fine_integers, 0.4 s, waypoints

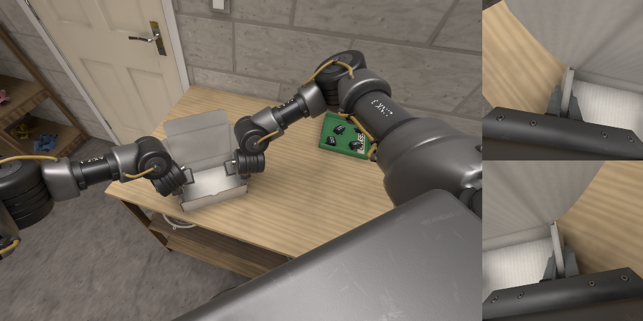R 542 -200 23, 53 -4 -85, -9 -100 -1, 9. L 568 9 22, 50 -5 -86, -9 -100 0, 9. Base. Head -24 53. Camera 117 -30 666, 56 -24 -80, -40 -92 0
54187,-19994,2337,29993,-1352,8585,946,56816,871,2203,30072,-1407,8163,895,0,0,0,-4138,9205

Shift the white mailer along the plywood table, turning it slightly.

54180,-19995,2005,29898,-1487,8868,0,56442,809,2468,29944,-1398,8574,2994,0,0,2,-4203,9207
